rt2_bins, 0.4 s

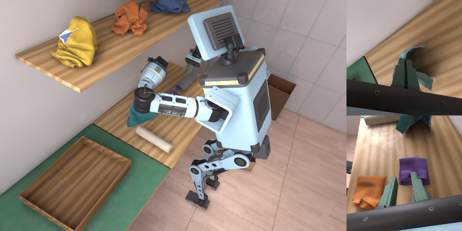R 438 -223 188, 3 77 -64, 100 1 6, 27. L 555 141 249, 51 1 -86, -64 -66 -39, 2. Base. Camera -139 1115 1149, 31 -65 -69, -85 -51 10

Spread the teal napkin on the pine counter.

0 122 155 127 160 131 125 194 96 120 164 148 118 84 243 128 128 128
